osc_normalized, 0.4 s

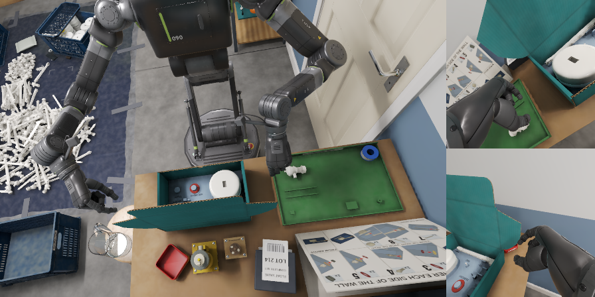R 569 -283 1061, 15 59 -79, 98 3 20, 5, tips 15 38 124, 21 80 126, 5 36 72, -9 33 67, -20 34 62. L 493 213 964, -1 4 -100, -100 7 1, 23, tips 15 -20 124, 15 -73 126, 6 -44 74, -10 -40 66, -22 -39 60. Base. Camera 790 110 1776, -43 -6 -90, 10 99 -11

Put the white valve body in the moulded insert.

[-0.001, 0.002, 0.001, 0.000, 0.000, 0.000, 0.90, 0.000, 0.000, 0.000, 0.000, 0.000, 0.000, 0.000, 0.000, 0.000, 0.000, 0.000, 0.000, 0.000, 0.000, 0.000, -0.015, 0.496, -0.186, 0.020, 0.029, 0.086, 0.53, 0.000, 0.000, 0.000, 0.000, 0.000, 0.000, 0.000, 0.000, 0.000, 0.000, 0.000, 0.000, 0.000, 0.000, 0.000, 0.000, 0.000, 0.000]
